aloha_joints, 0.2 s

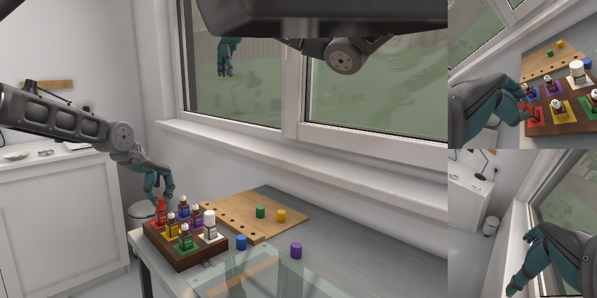R joints 58 8 -43 79 20 -90 39, 672 -44 420, 0 0 -100, 100 1 0, 96, tips 15 -12 123, 21 106 124, 4 106 125, -13 107 122. L joints 20 62 -63 106 54 -28 -8, 403 224 100, 1 0 -100, -64 77 0, 15, tips 14 -34 123, 25 -61 124, 6 -67 125, -10 -42 56. Torso joints 492. Camera -325 234 432, 93 -25 -27, -26 -96 -3
[0.358, 1.073, -1.096, 1.854, 0.947, -0.487, -0.140, 0.16, 0.014, -0.034, 0.123, 0.025, -0.061, 0.124, 0.006, -0.067, 0.125, -0.010, -0.042, 0.056, 1.012, 0.145, -0.746, 1.382, 0.353, -1.565, 0.678, 1.00, 0.015, -0.012, 0.123, 0.021, 0.106, 0.124, 0.004, 0.106, 0.125, -0.013, 0.107, 0.122, 0.492]

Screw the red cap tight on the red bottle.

[0.550, 1.071, -1.268, 1.765, 1.419, -0.521, -0.715, 0.01, 0.018, -0.054, 0.115, 0.022, -0.052, 0.121, 0.006, -0.052, 0.119, -0.010, -0.042, 0.056, 1.012, 0.145, -0.745, 1.383, 0.355, -1.566, 0.677, 1.00, 0.015, -0.012, 0.123, 0.021, 0.106, 0.124, 0.004, 0.106, 0.125, -0.013, 0.107, 0.122, 0.492]
